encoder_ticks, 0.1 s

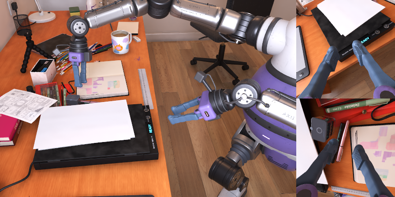R joints -59 119 34 48 130 -73 -145, 528 -659 86, 18 11 -98, -85 -49 -21, 30. L joints 79 3 -77 85 59 -45 21, 525 -214 153, 37 -77 -52, -91 -42 -1, 28. Torso joints 66. Camera 1095 172 694, -62 -53 -58, -65 76 0
1375,3402,2440,2594,3527,1216,397,30,2949,2076,1167,3015,2720,1542,2292,28,66

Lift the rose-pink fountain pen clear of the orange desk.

1378,3400,2438,2598,3524,1219,401,30,2946,2078,1167,3017,2715,1545,2296,28,66
